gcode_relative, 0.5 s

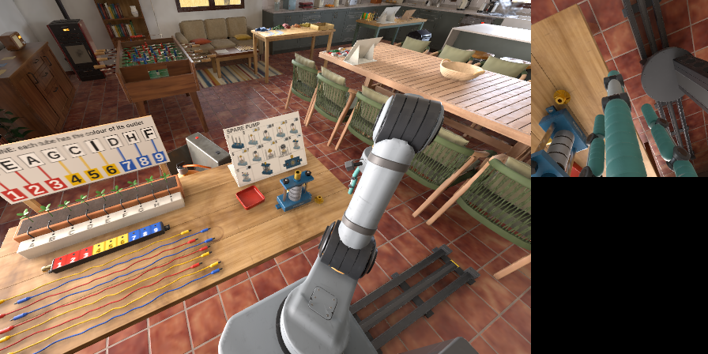R 318 -411 201, 0 0 -100, -94 -34 0, 62. Camera 13 133 807, 64 -31 -70, -44 -90 0

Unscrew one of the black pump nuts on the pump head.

G91 G1 X108.7 Y37.6 Z25.1 A0.1 B0.4 C-60.9 S37.6
